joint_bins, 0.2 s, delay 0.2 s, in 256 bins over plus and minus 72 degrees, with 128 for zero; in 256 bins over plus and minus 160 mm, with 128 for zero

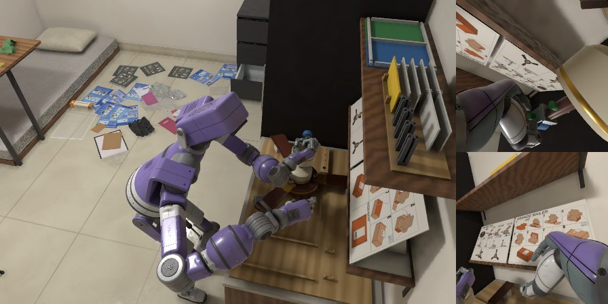R joints 101 75 -57 118 101 -29 41, 523 -153 1185, 18 81 -56, 91 7 40, 32, tips 15 15 124, 15 79 126, 6 43 74, -10 40 66. L joints 62 19 -45 109 -80 -94 -32, 516 247 1119, -4 94 34, -96 5 -26, 12, tips 17 -28 106, 17 -66 107, 6 -44 74, -10 -40 66. Torso joints 409. Base. Camera 454 -946 2181, -17 69 -71, 97 23 -1

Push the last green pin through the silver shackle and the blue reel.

128 128 128 128 128 128 128 84 128 128 128 128 128 128 128 128 128 128 128 128 127 127 127 130 126 127 127 32 128 128 128 128 128 128 128 128 128 128 128 128 128 128 128 128
